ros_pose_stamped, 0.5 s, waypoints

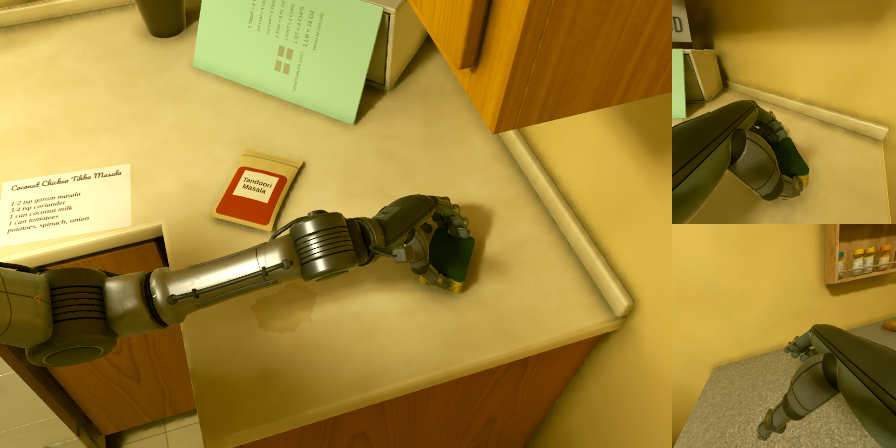R 627 -560 184, 52 53 -67, 82 -54 20, 114, tips 18 -13 147, 25 124 148, 5 125 149, -15 125 145, -33 123 122. L 809 340 42, 58 -26 -77, -61 -77 -19, 71, tips 18 -12 148, 25 -99 149, 5 -103 149, -15 -109 145, -33 -98 130. Camera 482 -132 855, 18 57 -80, 95 -30 0
right_pose: {position: {x: 0.6274, y: -0.5596, z: 0.1839}, orientation: {x: -0.784, y: -0.469, z: -0.392, w: 0.105}}
right_gripper: {position: 0.1142}
right_thumb: {thumb_x: 0.0177, thumb_y: -0.0126, thumb_z: 0.1470}
right_index: {index_x: 0.0251, index_y: 0.1241, index_z: 0.1484}
right_middle: {middle_x: 0.0047, middle_y: 0.1246, middle_z: 0.1491}
right_ring: {ring_x: -0.0149, ring_y: 0.1251, ring_z: 0.1447}
right_little: {little_x: -0.0334, little_y: 0.1229, little_z: 0.1224}
left_pose: {position: {x: 0.8091, y: 0.3402, z: 0.0419}, orientation: {x: 0.880, y: -0.335, z: 0.336, w: 0.022}}
left_gripper: {position: 0.0712}
left_thumb: {thumb_x: 0.0182, thumb_y: -0.0118, thumb_z: 0.1480}
left_index: {index_x: 0.0248, index_y: -0.0989, index_z: 0.1490}
left_middle: {middle_x: 0.0047, middle_y: -0.1028, middle_z: 0.1494}
left_ring: {ring_x: -0.0146, ring_y: -0.1090, ring_z: 0.1445}
left_little: {little_x: -0.0328, little_y: -0.0980, little_z: 0.1301}

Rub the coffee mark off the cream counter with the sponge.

right_pose: {position: {x: 0.6273, y: -0.5599, z: 0.1837}, orientation: {x: -0.784, y: -0.469, z: -0.392, w: 0.105}}
left_pose: {position: {x: 0.8091, y: 0.3406, z: 0.0395}, orientation: {x: 0.880, y: -0.335, z: 0.335, w: 0.020}}
left_gripper: {position: 0.0694}
left_thumb: {thumb_x: 0.0182, thumb_y: -0.0128, thumb_z: 0.1490}
left_index: {index_x: 0.0248, index_y: -0.1009, index_z: 0.1500}
left_middle: {middle_x: 0.0047, middle_y: -0.1028, middle_z: 0.1484}
left_ring: {ring_x: -0.0146, ring_y: -0.1100, ring_z: 0.1445}
left_little: {little_x: -0.0328, little_y: -0.1000, little_z: 0.1301}
